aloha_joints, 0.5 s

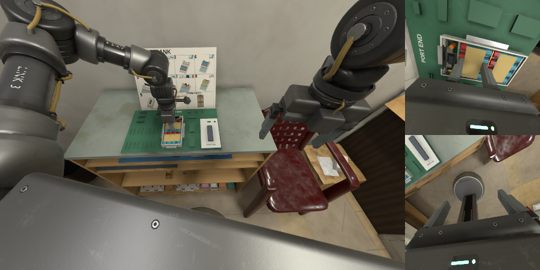R joints 152 21 -118 135 -46 39 -155, 337 -146 1171, 0 0 -100, 0 -100 0, 110. L joints 108 29 -127 107 -59 7 -91, 506 247 922, 0 0 -100, -97 -25 0, 39. Torso joints 746. Base. Camera 121 15 1431, 57 12 -81, 21 -98 0
[1.889, 0.515, -2.212, 1.875, -1.035, 0.129, -1.588, 0.36, 2.661, 0.371, -2.059, 2.362, -0.801, 0.680, -2.701, 1.00, 0.746, 0.000, 0.000, 0.000]

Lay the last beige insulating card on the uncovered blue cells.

[1.889, 0.515, -2.212, 1.875, -1.034, 0.129, -1.588, 0.40, 2.661, 0.371, -2.059, 2.362, -0.801, 0.680, -2.701, 1.00, 0.746, 0.000, 0.000, 0.000]
